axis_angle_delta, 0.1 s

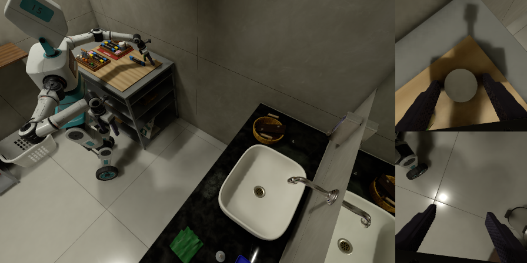R 278 -470 1033, 0 0 -100, 74 -67 0, 87. L 674 396 852, 34 3 -94, 9 -100 0, 75. Base. Camera 516 -1318 2007, 20 56 -80, 94 -33 1

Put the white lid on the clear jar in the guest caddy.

right position: 0.0 0.0 0.0
left position: 0.0 0.0 0.0; rotation: 0.27 -0.88 -0.38 0.1; gripper: 4.4
base: 0.0 0.0 0.0
